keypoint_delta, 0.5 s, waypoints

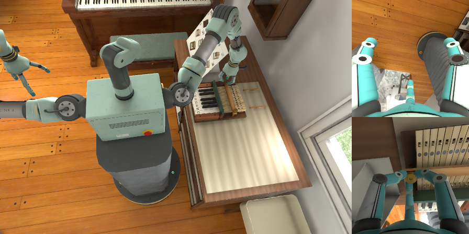R 373 987 804, 0 100 0, -45 0 -89, 20, tips 0 -17 146, 17 9 146, -17 6 146. L -650 782 599, 0 100 0, 64 0 77, 142, tips 0 82 147, 71 -41 147, -71 -41 147. Base. Camera 1082, 4 88 47, 100 -5 0

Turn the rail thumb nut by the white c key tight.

R500499499508501460494501540t500518491i476486485m525490485 L500500500 B500500500
